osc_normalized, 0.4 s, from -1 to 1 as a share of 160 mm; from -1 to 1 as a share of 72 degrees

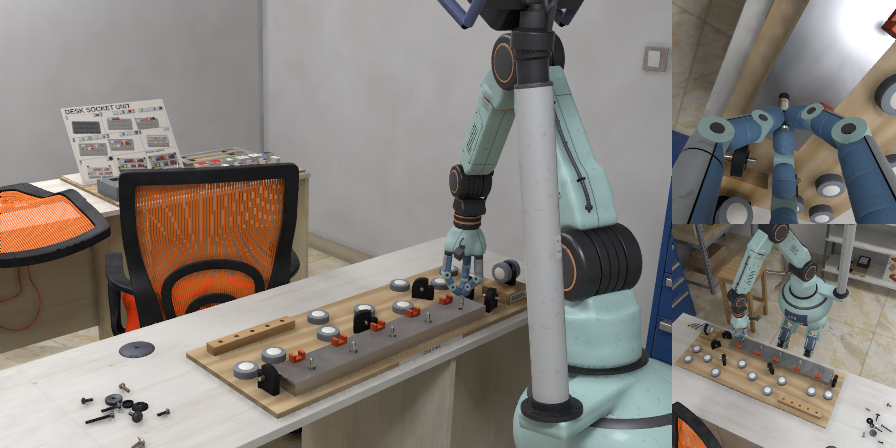R 359 -168 89, 1 -1 -100, 100 0 1, 3, tips 0 -9 146, 8 5 146, -9 5 146. Base. Camera -651 1129 748, 71 -64 -30, -67 -75 2

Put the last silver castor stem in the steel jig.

[-0.001, 0.006, -0.054, -0.005, -0.024, 0.001, 1.00, 0.000, 0.000, 0.000, 0.000, 0.000, 0.000, 0.000, 0.000, 0.000, 0.000, 0.000, 0.000]
